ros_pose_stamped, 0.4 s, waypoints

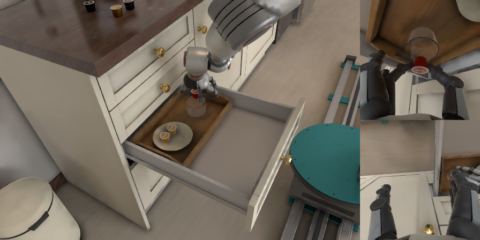R 482 38 261, 0 0 -100, 0 100 0, 126, tips 0 -75 145, 23 74 147, 0 74 147, -23 74 147. L 573 241 109, 28 -36 -89, 80 61 0, 25, tips 0 23 144, 23 -78 145, 0 -20 146, -23 -78 145. Camera 114 961 758, 45 -58 -68, -84 -54 -10
right_pose: {position: {x: 0.4824, y: 0.0384, z: 0.2614}, orientation: {x: 0.000, y: -1.000, z: 0.000, w: 0.000}}
right_gripper: {position: 0.1261}
right_thumb: {thumb_x: 0.0000, thumb_y: -0.0753, thumb_z: 0.1451}
right_index: {index_x: 0.0230, index_y: 0.0736, index_z: 0.1467}
right_middle: {middle_x: 0.0000, middle_y: 0.0736, middle_z: 0.1467}
right_ring: {ring_x: -0.0230, ring_y: 0.0736, ring_z: 0.1467}
left_pose: {position: {x: 0.5733, y: 0.2407, z: 0.1095}, orientation: {x: 0.432, y: 0.870, z: -0.104, w: 0.213}}
left_gripper: {position: 0.0251}
left_thumb: {thumb_x: 0.0000, thumb_y: 0.0230, thumb_z: 0.1443}
left_index: {index_x: 0.0230, index_y: -0.0784, index_z: 0.1447}
left_middle: {middle_x: 0.0000, middle_y: -0.0199, middle_z: 0.1456}
left_ring: {ring_x: -0.0230, ring_y: -0.0780, ring_z: 0.1450}

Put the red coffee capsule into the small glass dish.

right_pose: {position: {x: 0.4825, y: 0.0383, z: 0.2613}, orientation: {x: 0.000, y: -1.000, z: 0.000, w: 0.000}}
left_pose: {position: {x: 0.5746, y: 0.2433, z: 0.0785}, orientation: {x: 0.431, y: 0.871, z: -0.104, w: 0.213}}
left_gripper: {position: 0.0104}
left_thumb: {thumb_x: 0.0000, thumb_y: 0.0159, thumb_z: 0.1423}
left_index: {index_x: 0.0230, index_y: -0.0781, index_z: 0.1449}
left_middle: {middle_x: 0.0000, middle_y: -0.0088, middle_z: 0.1426}
left_ring: {ring_x: -0.0230, ring_y: -0.0784, ring_z: 0.1447}
